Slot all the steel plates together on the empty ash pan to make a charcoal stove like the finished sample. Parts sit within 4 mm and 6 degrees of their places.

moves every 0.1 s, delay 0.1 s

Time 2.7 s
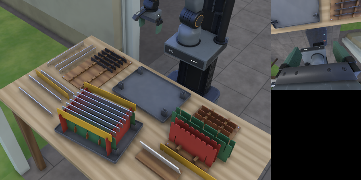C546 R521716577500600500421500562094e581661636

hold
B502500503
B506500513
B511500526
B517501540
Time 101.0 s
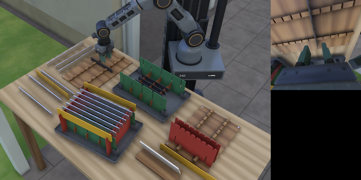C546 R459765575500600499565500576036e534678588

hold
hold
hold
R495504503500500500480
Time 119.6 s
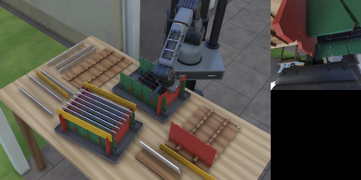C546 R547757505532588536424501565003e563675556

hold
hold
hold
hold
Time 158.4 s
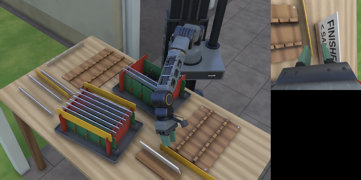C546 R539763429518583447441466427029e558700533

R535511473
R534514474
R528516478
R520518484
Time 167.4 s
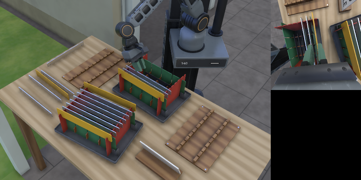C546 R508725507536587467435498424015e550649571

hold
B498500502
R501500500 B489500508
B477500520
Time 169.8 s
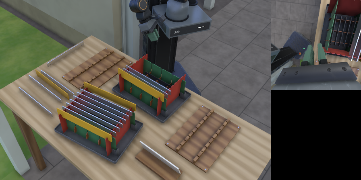C546 R524725570544587480461498408015e547649642

R499499501 B453503412
B449504407
B447505406
B446505407
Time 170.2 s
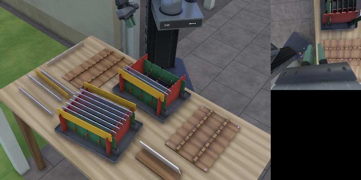C546 R494725601539587471442498419015e533649665

B446506408
B447506412
B449506417
B453505427
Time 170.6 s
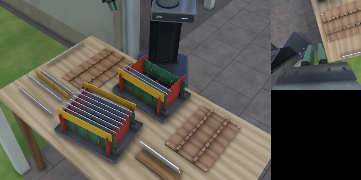C546 R469725644530587462424498436015e523649696

B458505435
R501500499 B464504446
B471504457
B478503471
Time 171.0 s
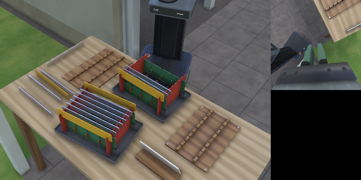C546 R458725678523587457413498451015e521649722

R500501498 B486503482
R501501498
B503503500
B511503501
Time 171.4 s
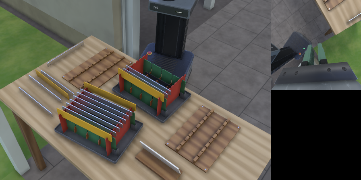C546 R457725688521587456411498455015e521649731

B520503497
R499500499 B529502493
B538502489
B545501487
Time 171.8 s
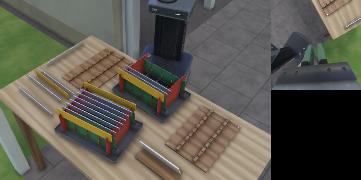C546 R455725677521587456412498453015e519649723

B552501487
B558500486
B563500487
B566499487
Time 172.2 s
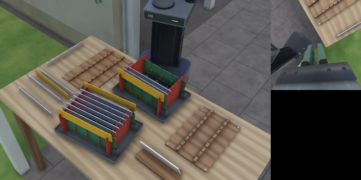C546 R446725656521587456411498454015e511649703

B569499488
B571498489
B571498491
B570498492
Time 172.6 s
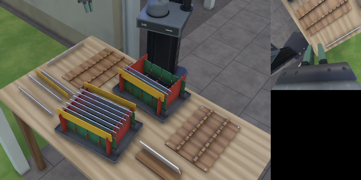C546 R433725630520587456411498455015e500649676

B569498494
B566498494
B561498496
B556498498
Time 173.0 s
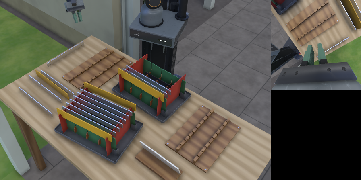C546 R421725605520587456410498457015e488649650

B551498500
B544498501
B536498502
B527498502
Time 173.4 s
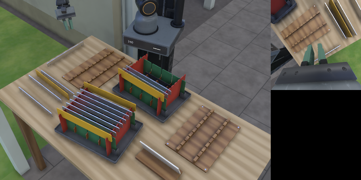C546 R412725587519587455409498458015e479649630

B519498503
B510498504
hold
hold
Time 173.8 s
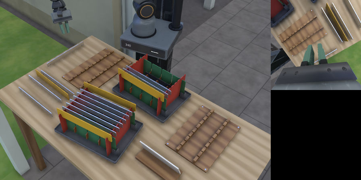C546 R409725580520587456410498457015e475649622

hold
hold
hold
hold
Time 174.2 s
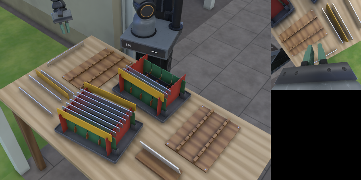C546 R410725580520587455410498457015e475649621

hold
hold
hold
B505500505
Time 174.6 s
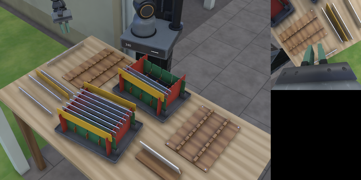C546 R410725580520587455410498457015e475649622

B517500519
B532501539
R500501496 B542503557
B541503559
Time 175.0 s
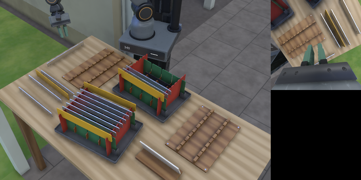C546 R409725566522587456412498453015e473649614

B531502544
B514502523
R500499503
R500499503
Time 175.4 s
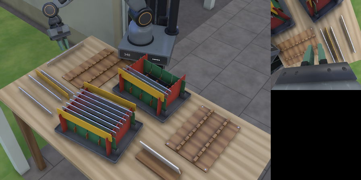C546 R414725544526587459417499444015e472649596

R499500501
hold
hold
hold
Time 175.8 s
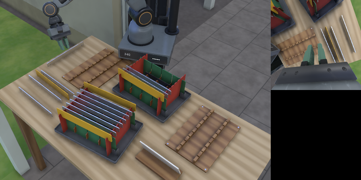C546 R414725546526587459417498444015e472649597

hold
hold
R494506502501499502521 B500500500
R488513504503498503500
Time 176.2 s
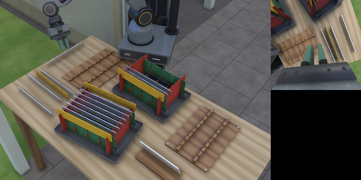C546 R414725546526587459417498444015e472649597

R479523507506496505500
R472530510508495507500
R468534511509494509500
R466536512509494509500
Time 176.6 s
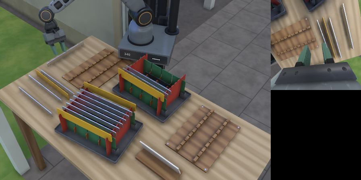C546 R404736549520593469421497439036e466654594

R465536512510494509500
R465537512510494509500
R465537512510494509500
R466535512510494508500
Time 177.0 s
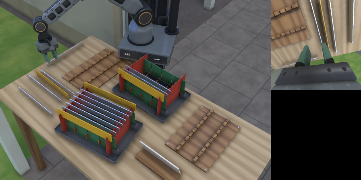C546 R389751555511598484427497431036e455664591

R469531511510494507500
R475526509508495506500
R482519506506496505500
R488512504504498503500
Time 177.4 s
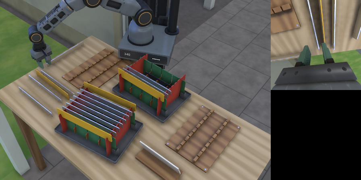C546 R377764559502600497433500426036e447676588

R494506502502499502500
hold
hold
hold
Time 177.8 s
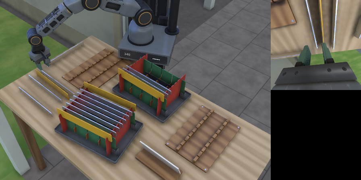C546 R374766560500600500434500424036e445680587

hold
R507502494500500500482
R516505487
R526509478
R533512473
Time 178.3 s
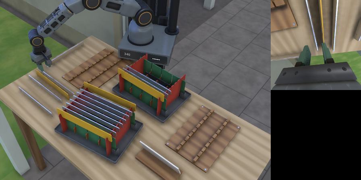C546 R377767557500600500434500424036e446678586

R534516473499499501500
R531519476
R521520484
R510520492
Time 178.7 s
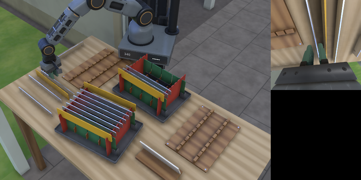C546 R391774546499600500435499424018e451675580

R503520498
R501517500
R500509500
R500503500
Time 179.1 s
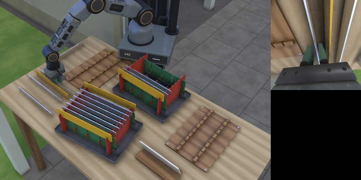C546 R394782544499600499435499424018e450679577

hold
R500500500500500500482
hold
hold
hold
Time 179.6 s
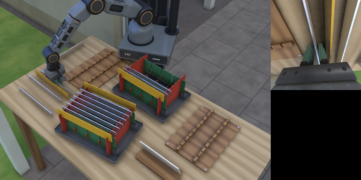C546 R394783544499600499435499424014e450679577

hold
hold
R500499500
R500494500
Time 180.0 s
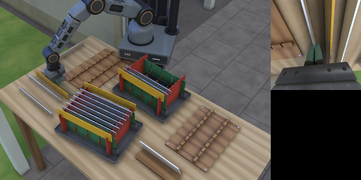C546 R394783544499600499435499424002e450679577

R500489500
R500485500
R500485500
R500489500
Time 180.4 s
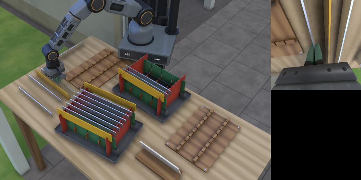C546 R394779544499600499435499424002e451677578

hold
hold
hold
R506492499
R513483498
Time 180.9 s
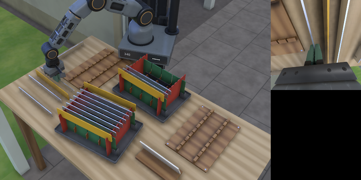C546 R394777544499600499435499424002e452676578

R522471496
R530464495
R534459495
R535458495
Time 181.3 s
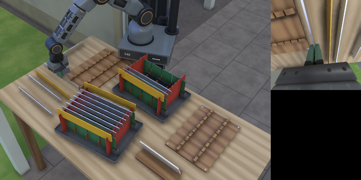C546 R402766542499600499435499424002e460665579

R537459495
R539461494
R541462493
R543465493
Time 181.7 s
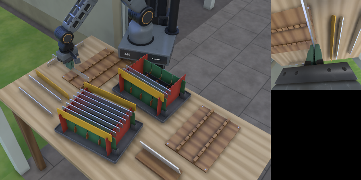C546 R418749540499600499435498424002e474652584

R546470493
R548474493
R551479493501500499500
R553484492
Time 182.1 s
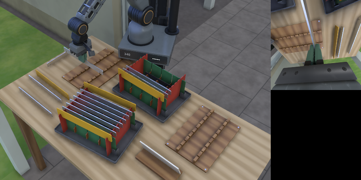C546 R438736537499600499435498424002e489644590

R554490492
R555496492
R555500492
R555503491
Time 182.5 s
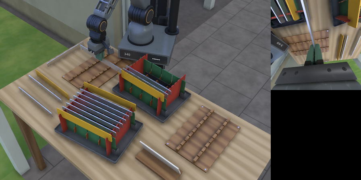C546 R461732534499600500435499424002e500640596

R555505491
R555507491
R554508492
R554510492
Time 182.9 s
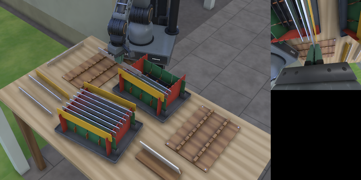C546 R484734530499600500435500424002e505639598

R554512492
R553512492
R549512492
R542511493
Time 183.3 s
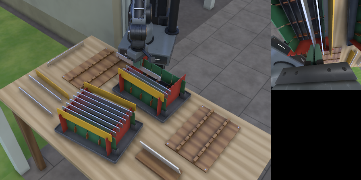C546 R507738527499600500435500424002e509639595

R531509495
R520506497
R510502498
hold
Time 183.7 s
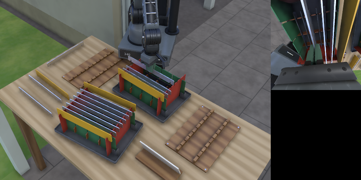C546 R521742525500600500435500424002e513641591

hold
R500500500
hold
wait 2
R499501499
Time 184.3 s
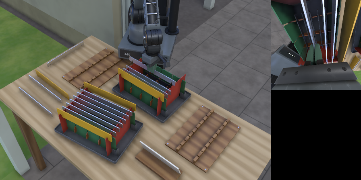C546 R522743524500600500435500424002e513641590

R499503497
R499504496
R499504496
R499506498
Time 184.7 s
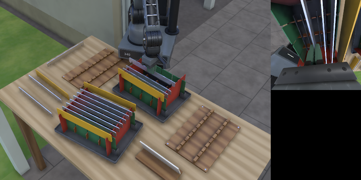C546 R521744523500600500435500424002e513641589

R499509499
R500511499
R500512500
R500512501
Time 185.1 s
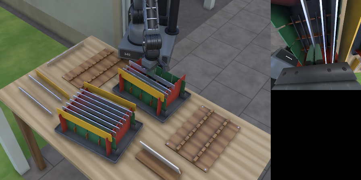C546 R521748522500600500435500424002e513642585

R500512500499500500513
R500508501500499500500
hold
hold
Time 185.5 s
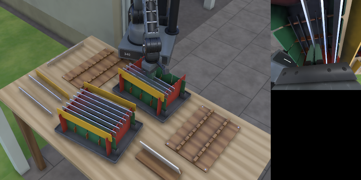C546 R521752522500600499435500424004e514643583

hold
hold
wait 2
R500491499
R498483500500501500521
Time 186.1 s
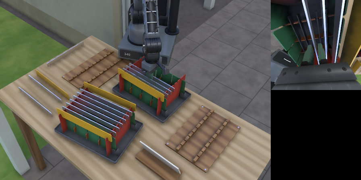C546 R521753523500600500435500424015e514644582

R491482505500503500500
R481486510500506500500
R469491516500510500500
R459494522500513500500
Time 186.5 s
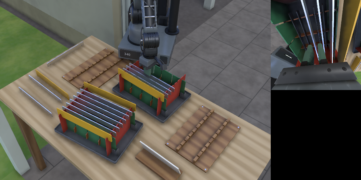C546 R517746525500600500432500427018e512641589

R454496525500515500500
R452498525500515500500
R452500525501515500500
R452500526501516500500
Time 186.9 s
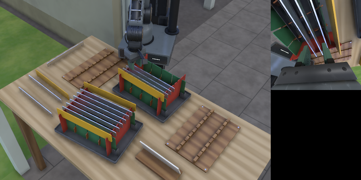C546 R498744535501600499418500442036e508639598

R453500527500516501500
R454500529500516501500
R455500530500515501500
R456500532501516501500
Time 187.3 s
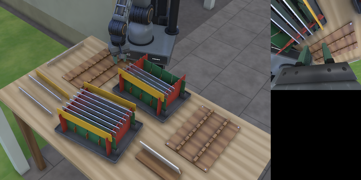C546 R478744546501600499407501463036e505638603

R457500534501516501500
R459500535501516501500
R460500537500516501500
R461500538500516500500
